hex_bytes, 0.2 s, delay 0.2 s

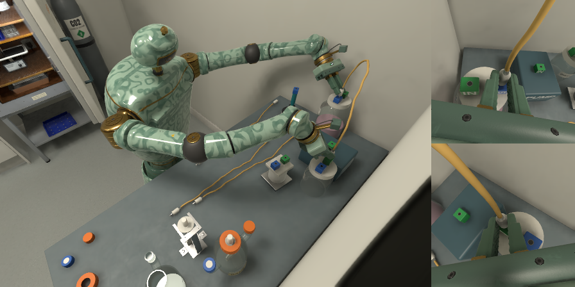R 346 581 465, 71 71 -2, -3 0 -100, 14. L 468 532 746, 38 57 -73, -88 -1 -47, 14. Base. Camera 772, -5 74 67, 100 6 0

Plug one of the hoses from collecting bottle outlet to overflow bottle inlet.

800800800800800800FFF7F18047FD8018057F7FFE800800800
